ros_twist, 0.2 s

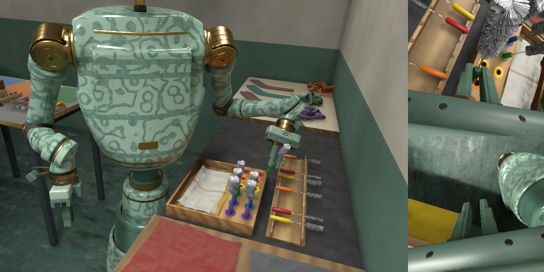R 247 -237 46, 13 -2 -99, -99 9 -13, 15. L 203 410 128, 43 -43 -80, -37 -89 28, 13. Base. Camera 987 -77 646, -86 26 -43, 27 96 5

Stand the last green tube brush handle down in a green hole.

right_twist: {linear: {x: 0.000, y: 0.000, z: 0.000}, angular: {x: 0.00, y: 0.00, z: 0.00}}
right_gripper: {position: 0.015}
left_twist: {linear: {x: 0.052, y: -0.091, z: 0.001}, angular: {x: 0.05, y: -0.48, z: -0.38}}
left_gripper: {position: 0.009}
cmd_vel: {linear: {x: 0.000, y: 0.000}, angular: {z: 0.00}}
